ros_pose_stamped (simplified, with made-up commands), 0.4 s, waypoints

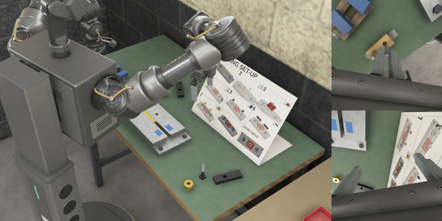R 430 -309 194, 0 0 -100, 99 12 0, 110. L 372 228 96, 0 0 -100, -94 -34 0, 10. Base. Camera -641 -1049 1163, 58 50 -64, 65 -76 -1
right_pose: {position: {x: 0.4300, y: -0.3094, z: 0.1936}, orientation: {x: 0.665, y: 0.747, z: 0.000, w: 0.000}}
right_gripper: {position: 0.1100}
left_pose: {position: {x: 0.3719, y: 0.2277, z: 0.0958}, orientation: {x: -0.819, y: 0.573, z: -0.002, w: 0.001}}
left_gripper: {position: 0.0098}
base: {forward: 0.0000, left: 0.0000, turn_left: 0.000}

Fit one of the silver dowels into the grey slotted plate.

right_pose: {position: {x: 0.4301, y: -0.3101, z: 0.1934}, orientation: {x: 0.665, y: 0.747, z: 0.001, w: 0.000}}
left_pose: {position: {x: 0.3349, y: 0.0801, z: 0.1290}, orientation: {x: -0.805, y: 0.593, z: -0.001, w: 0.001}}
left_gripper: {position: 0.0005}
